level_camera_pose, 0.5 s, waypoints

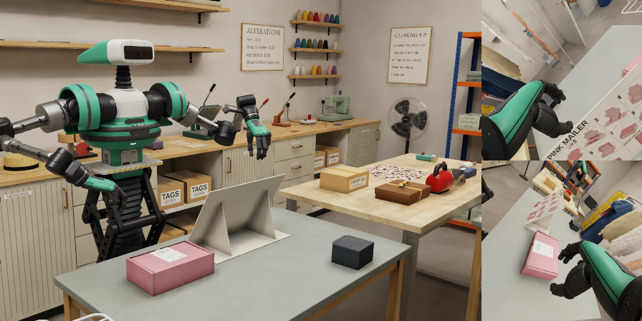R -400 461 1382, 15 99 8, 87 -17 47, 52, tips 15 13 125, 24 80 125, 6 80 125, -10 40 66, -22 39 59. L 63 354 1773, 0 100 0, -51 0 86, 47, tips 15 -16 124, 24 -78 125, 7 -78 126, -10 -40 66, -21 -39 60. Base. Camera 726, 0 21 98, 100 -1 0
R400615595515599508587483547052t500500500i500500500m500500500r500500500l500500500 L516588693500600500449500586047t500500500i500500500m500500500r500500500l500500500 B500500500

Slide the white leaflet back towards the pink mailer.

R400615596515599508587483547052m500501500 L516589694500600500449500586047t500501500r500500499
